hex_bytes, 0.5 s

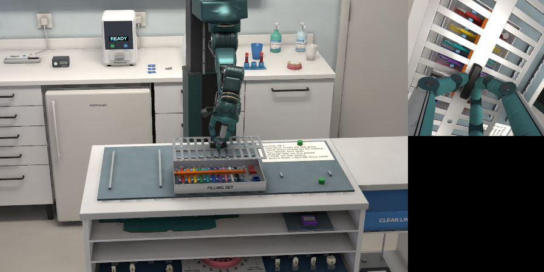R 53 983 2138, -23 97 6, 0 -6 100, 5, tips 0 -21 151, 4 2 151, -6 3 151. Base. Camera 1139, 0 41 91, 100 0 0

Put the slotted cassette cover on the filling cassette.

77B7E1A17800800800C43800800800800800800800800800800800800
